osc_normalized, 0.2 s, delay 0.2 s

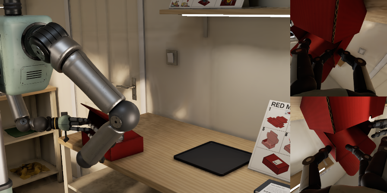R 405 -90 126, 80 60 -1, -60 79 9, 37, tips 0 -28 145, 23 102 129, 0 26 147, -23 101 131. L 437 152 117, 80 -60 1, 60 79 -10, 0, tips 0 6 144, 23 -77 146, 0 -9 147, -23 -84 143. Base. Camera -541 -1432 685, 63 74 -24, 76 -65 -3

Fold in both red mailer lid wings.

[-0.056, -0.104, 0.062, 0.200, 0.264, 0.022, 0.43, 0.000, -0.007, 0.004, 0.000, 0.000, 0.000, 0.000, 0.000, 0.000, 0.000, 0.000, 0.000, 0.000, -0.002, 0.000, 0.000, 0.000, 0.000, 1.00, 0.000, 0.000, 0.000, 0.000, 0.000, 0.000, 0.000, 0.009, -0.008, 0.000, 0.000, 0.000, 0.000, 0.000, 0.000]
